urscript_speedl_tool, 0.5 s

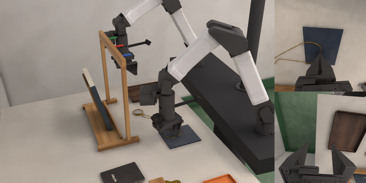R -50 671 1419, 3 100 5, 30 4 -95, 75. L 117 736 973, 1 100 0, 48 -1 -88, 0. Camera 753, -2 49 87, 100 5 0

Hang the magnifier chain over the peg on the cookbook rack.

speedl(in_tool([0.000, 0.000, 0.000, 0.00, 0.00, 0.00]), a=5) # right
rq_move(0) # right
speedl(in_tool([0.001, -0.040, -0.090, 0.09, -0.38, -0.16]), a=5) # left
rq_move(255) # left
